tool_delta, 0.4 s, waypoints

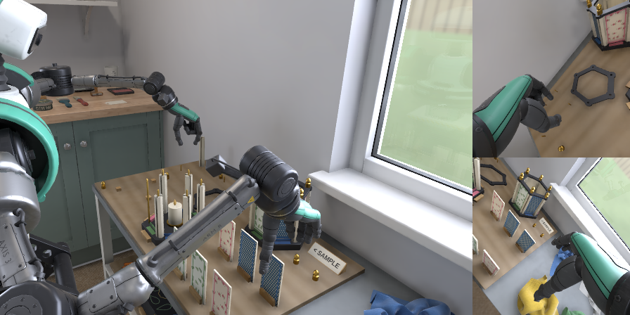R 96 400 550, -1 100 2, 56 -1 83, 96, tips 15 -12 123, 21 106 124, 4 106 125, -13 107 122, -28 104 102. L -144 437 1184, -1 100 0, -97 -1 -26, 20, tips 15 -22 124, 15 -72 125, 7 -43 74, -10 -40 66, -21 -39 60. Base. Camera 637, 2 38 92, 100 -4 0

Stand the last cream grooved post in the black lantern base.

R500500500t500500500i500500500m500500500r500500500l500500500 L346436511500500457500t500500500i500499500m500500499r500500500l500500500 B500500500
